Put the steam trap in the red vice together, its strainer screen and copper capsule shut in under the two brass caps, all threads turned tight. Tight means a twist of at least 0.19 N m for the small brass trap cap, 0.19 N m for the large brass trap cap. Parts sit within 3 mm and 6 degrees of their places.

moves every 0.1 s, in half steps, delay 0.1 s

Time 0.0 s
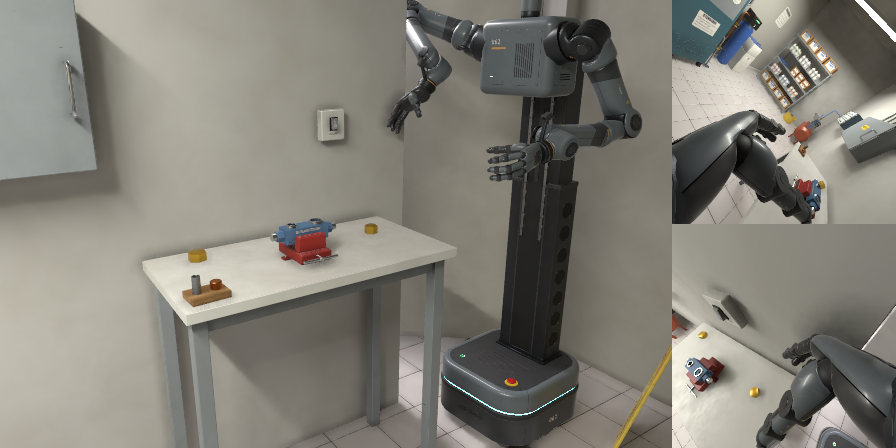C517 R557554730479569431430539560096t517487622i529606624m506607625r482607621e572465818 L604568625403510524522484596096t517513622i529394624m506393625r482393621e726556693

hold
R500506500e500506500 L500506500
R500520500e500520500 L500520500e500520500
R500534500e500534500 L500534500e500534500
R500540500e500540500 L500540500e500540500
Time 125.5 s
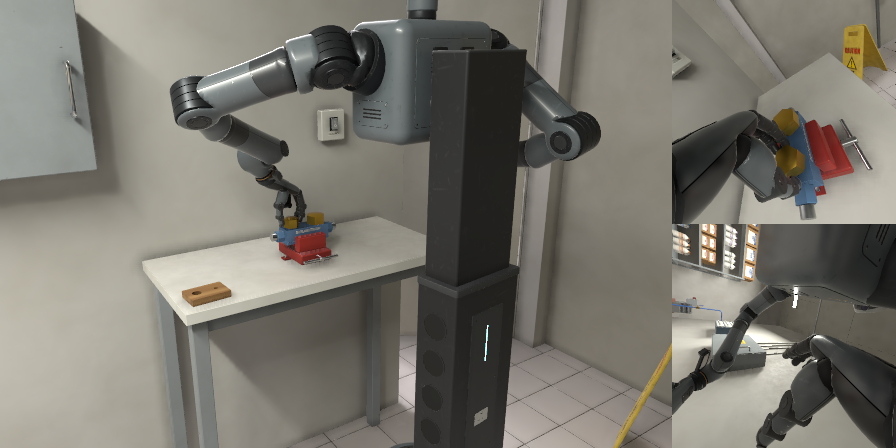C517 R536547631406511534468433433096t517487622i529606623m506607625r482607621e629545559 L464612634500600500432500427044t517484624i526423625m506423625r487460566e426523543

hold
hold
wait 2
L501500498
hold
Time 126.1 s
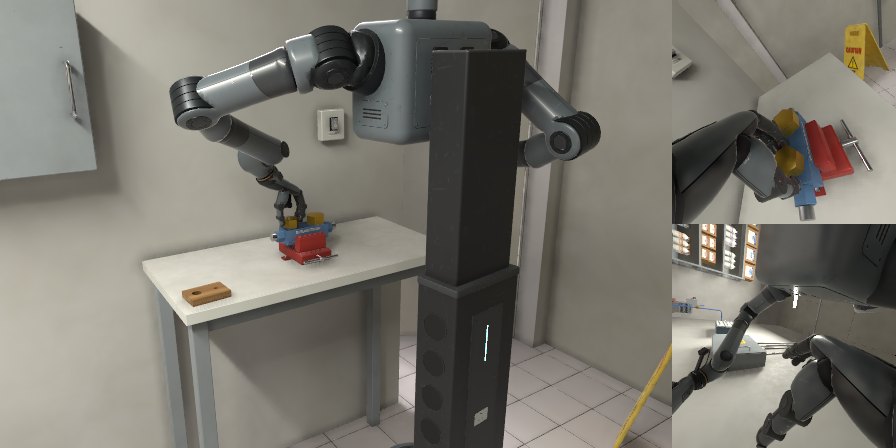C517 R536547631407511534468433433096t517487622i529606623m506607625r482607621e629545559 L465612634500600500432500427044t517484624i526423625m506423625r487460566e426523542

hold
L502500501t500499500i500501500m500501500
Lt500495500i500505500m500505500
L502500501500502500500
L500500500500508500500t500495500i500505500m500505500
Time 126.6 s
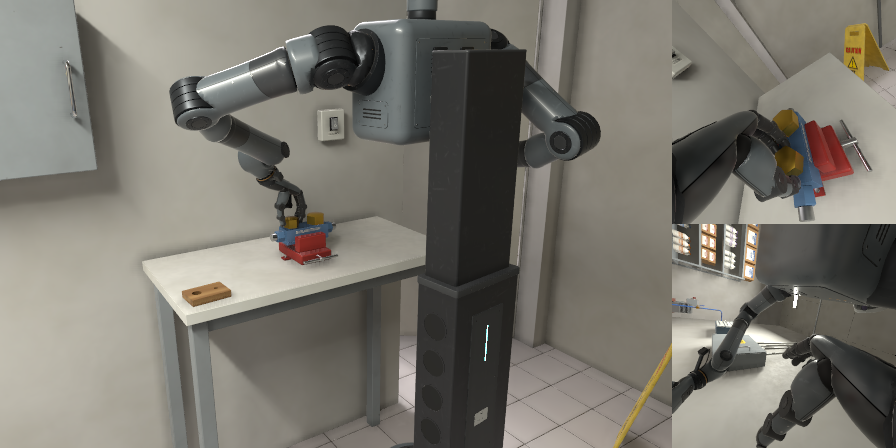C517 R536547631407511534468433433096t517487622i529606623m506607625r482607621e629545559 L465613634500600500431500427037t517480624i526427625m506427625r487460566e426523542

L499500502499526502500t500496500i499505500m500505500
L499502502499546502500t500494499i500504499m500503499
L500502500498570499500t501481495i499511497m500508497r500500498
L500500500498590499500t503469490i499516496m500513495r500500497
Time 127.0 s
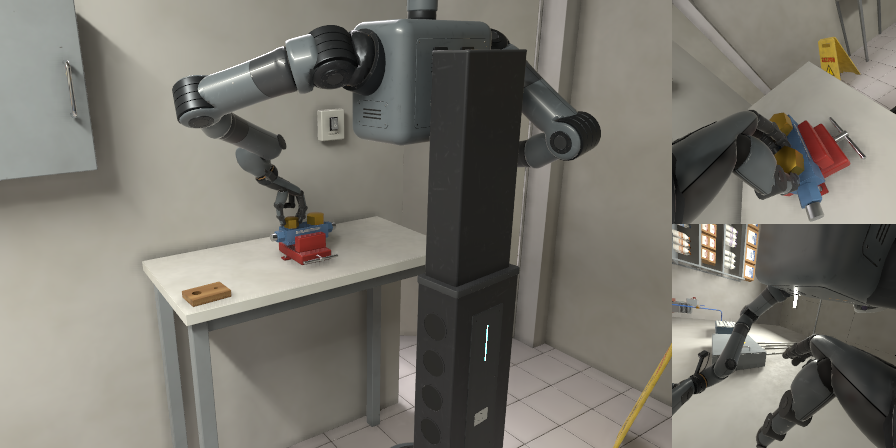C517 R536547631407511534468433433096t517487622i529606623m506607625r482607621e629545559 L465613634499600500411499454032t517477623i526428625m506430624r487460566e427523549

L502500501501600498500t503471491e524514579
L502500501501602498500t503471490i499518495m500514495r500500497
L503500499500602500500t503473491r500500497
L503500499499602502500t503475492i499517496m500512496
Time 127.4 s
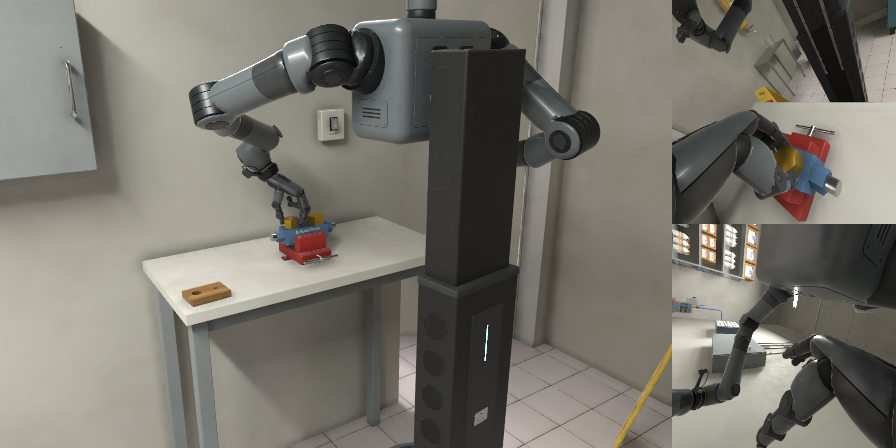C517 R535547631407511534468433433096t517487622i529606623m506607625r482607621e629545559 L465613635501600501402501520030t517476623i526428625m506430624r487460562e431526562

L503500499499602502500t503476493i499515496m500511496r500500497e541496579
L501500498499604502500t503478494i499514497m500510497
L501500498499604502500t502479494i499513497m500509497r500499497
L500500500501602503500t502480495i499512497m500508497e531490548
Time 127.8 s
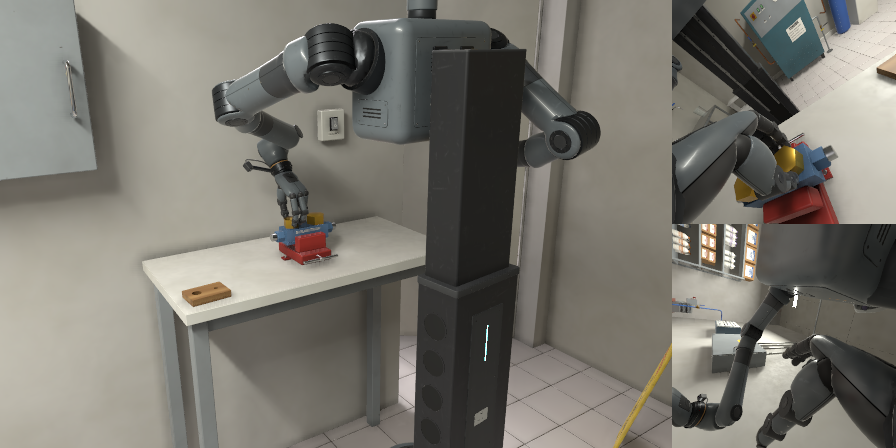C517 R536547631407511534468433433096t517487622i529606623m506607625r482607621e629545559 L465613635501600500453500588031t517477623i526428625m506431624r487459559e441526581

L500500500501602503500t502481495
L500500500501602503500r500499499
L500500500501588503500
L498500499501568503500t502480495r500499499e502482511
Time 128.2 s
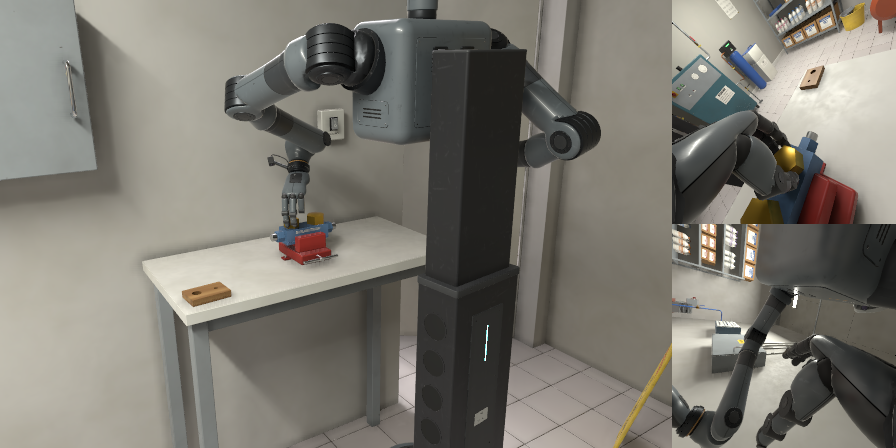C517 R536547631407511534468433433096t517487622i529606623m506607625r482607621e629545559 L465613634501600500517500598031t517477623i526428625m506431624r487458557e445524586

L498500499499540502500
Lt502481495
L499500502t501485496i499510498m500506498
hold
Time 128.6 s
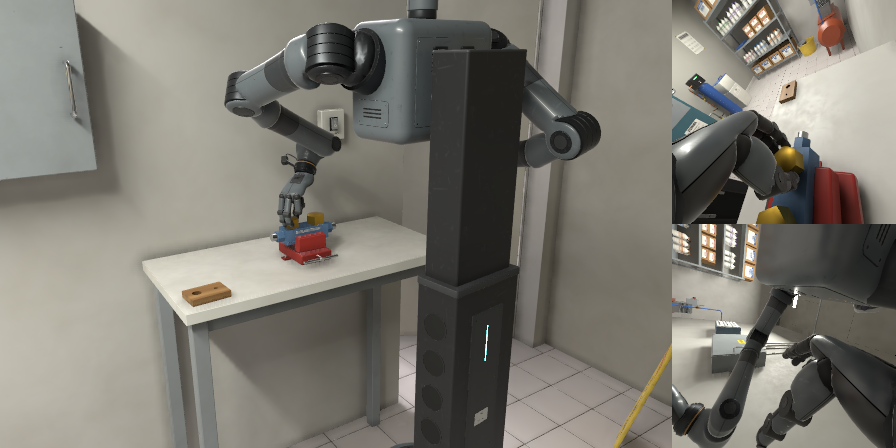C517 R536547631407511534468433433096t517487622i529606623m506607625r482607621e629545559 L465613634500600499541501591031t517477623i526428624m506431624r486457556e445522588

Lt501487497i499509498m500505498
Lt501495499i500503499m500502499
L499500502502502501500t501500500i500499500m500499500
Lt500501500i500499500
L497498501500498500500t500502500i500499500m500499500
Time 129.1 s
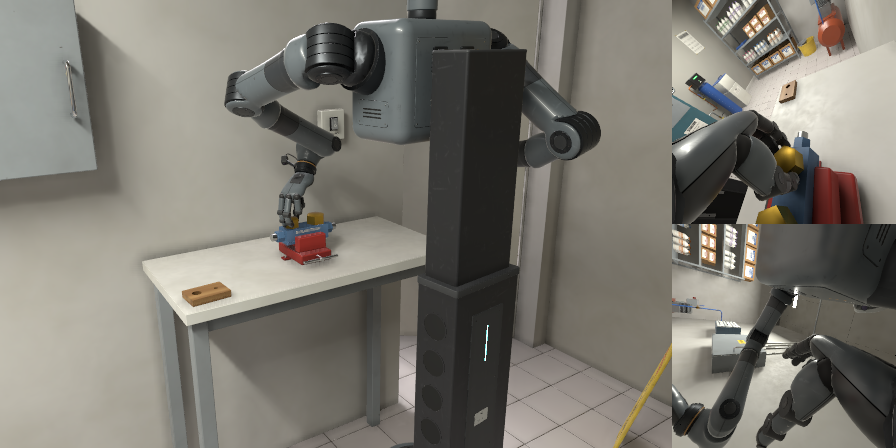C517 R536547631407511534468433433096t517487622i529606623m506607625r482607621e629545559 L465613634500600500541500591033t517478623i526427624m506429624r486457556e445522588

L497500501500474500500t500502500i500498500m500498500
L500500500500442500500t500505500i500496500m500495500r500500501
L500500500499414497500t500504500m500495500r500501505
L498500499499394497500i500499500r500503506e487514478
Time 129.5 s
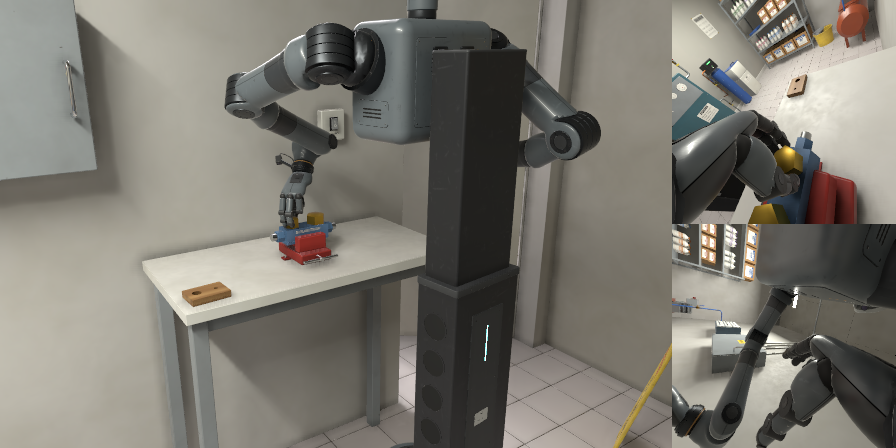C517 R536547631407511534468433433096t517487622i529606623m506607625r482607621e629545559 L465613635499600500521500598039t517481623i526424625m506426624r486457557e445523587

L498500499500386500500m500499500r500502507
L498500499500386500500r500501505
L496500499500384500500r500500504e458508440
L498500499500384500500
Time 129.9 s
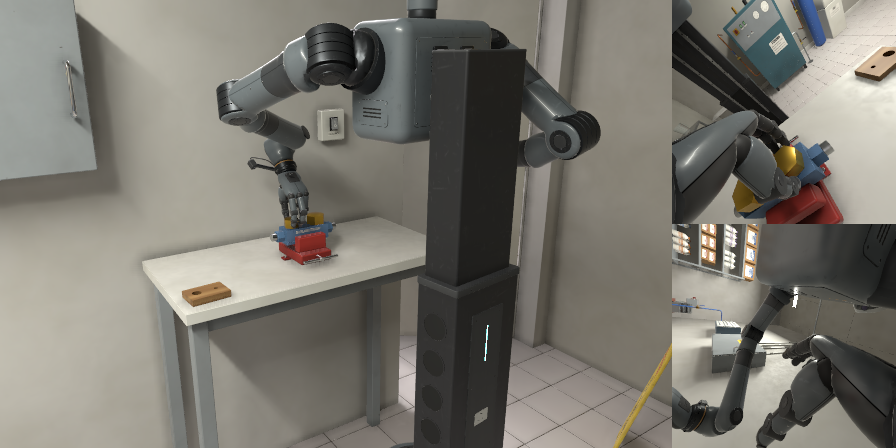C517 R536547631407511534468433433096t517487622i529606623m506607625r482607621e629545559 L465613635499600500432499573044t517484623i526423625m506423624r487460565e438527576

L499500497501386498500e454498412
L499500497501384498500
L499498497501384498500
L499500497502386501500e469476407
